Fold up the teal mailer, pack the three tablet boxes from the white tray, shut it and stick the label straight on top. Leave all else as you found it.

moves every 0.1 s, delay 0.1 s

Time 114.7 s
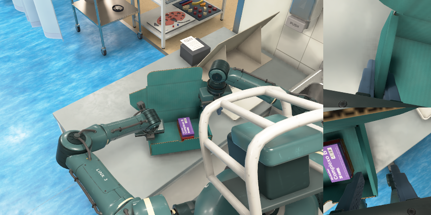C547 R541722445500600500598500518045e609684414 L479745441493590543599500516009e434668368

B484539478
B483539478
B483539477
B482540477
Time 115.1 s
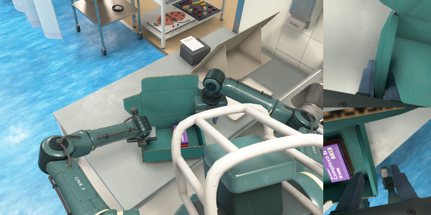C547 R535722433500600500599500511045e601684398 L474745434496590543600500509009e424668364

B483540477
B483540477
B483539478
B483539478
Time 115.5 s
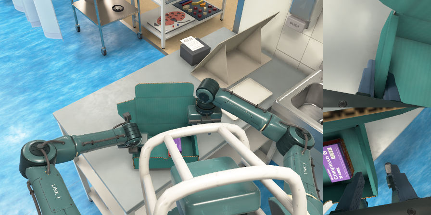C547 R529722422500600500600500504045e591684382 L467745427499590543600500502009e413668360

B483539478
B483539478
B484537479
B485536479
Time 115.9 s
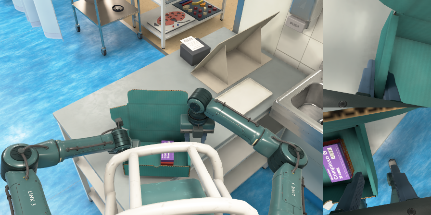C547 R522722412500600500600500498045e584684371 L461745421502590543600500496009e404668358

B485534480
B486532481
B486531482
B487530483
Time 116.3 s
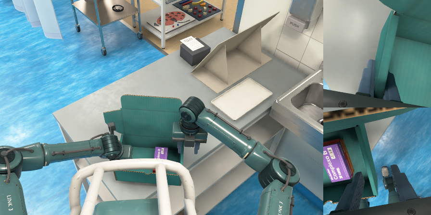C547 R515722403500600500600500492045e572684355 L455745415505590543599500490009e392668356

B488528484
B489526486
L501500500 B490523487
B490521488
